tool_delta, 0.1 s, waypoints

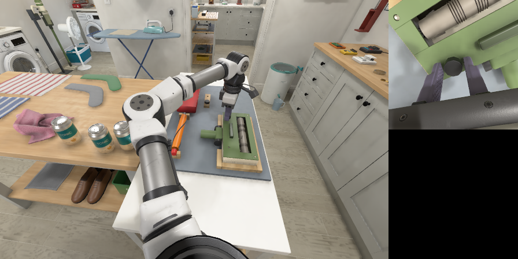R 147 436 560, 0 100 0, -37 0 -93, 32. Base. Camera 514, 0 68 73, 100 0 0

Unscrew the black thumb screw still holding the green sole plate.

R500500500500500611500 B500500500
